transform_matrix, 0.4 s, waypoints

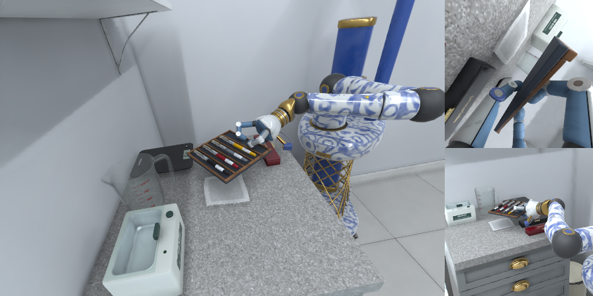R 581 -134 83, 86 -38 -33, 31 -13 94, 10, tips 0 0 147, 17 9 108, -17 10 108. Camera 1015 184 438, -62 -56 -54, -61 78 -12
matrix: 0.404 0.306 0.862 0.581 0.915 -0.128 -0.383 -0.134 -0.007 0.943 -0.331 0.083; gripper: 0.010; thumb: 0.000 0.000 0.147; index: 0.017 0.009 0.108; middle: -0.017 0.010 0.108

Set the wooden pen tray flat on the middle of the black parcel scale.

matrix: 0.266 0.316 0.911 0.571 0.964 -0.085 -0.252 -0.225 -0.002 0.945 -0.327 0.084; gripper: 0.015; thumb: 0.000 0.007 0.144; index: 0.016 0.009 0.108; middle: -0.017 0.008 0.108
